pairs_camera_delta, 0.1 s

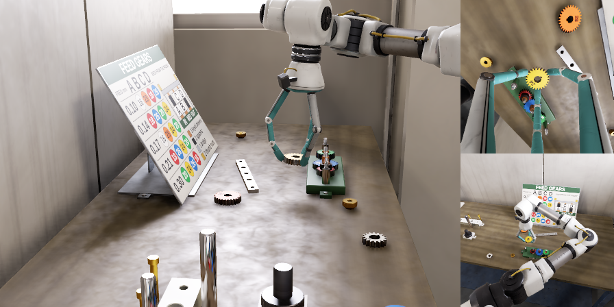R 140 8 1238, -6 96 27, -41 -27 87, 47, tips 0 -29 199, 26 16 199, -26 16 199. Base. Camera 1324, -1 -96 -28

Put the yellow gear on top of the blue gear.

position x=+13 y=-21 z=+8 rotation rx=-2.2 ry=+29.3 rz=+10.7 grip=-15 thumb thumb_x=+0 thumb_y=+10 thumb_z=-2 index index_x=-13 index_y=-8 index_z=-4 middle middle_x=+13 middle_y=-8 middle_z=-3 | base forward=+0 left=+0 turn_left=+0.0
